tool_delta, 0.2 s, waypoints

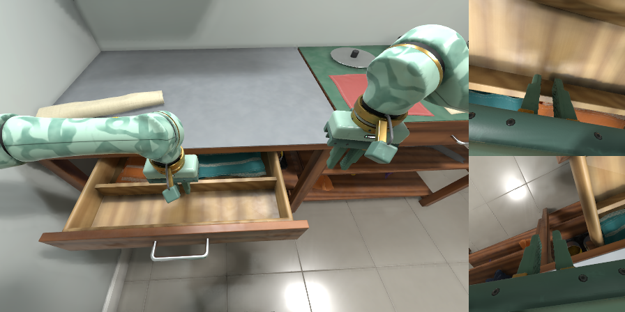R 227 327 236, 0 100 0, -99 0 13, 18. L -141 446 235, -1 100 0, -100 -1 -4, 18. Base. Head -3 52. Camera 1158, 0 79 61, 100 0 0

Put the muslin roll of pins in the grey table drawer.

R501500500 L507502482500500500500 B500500500 E500500
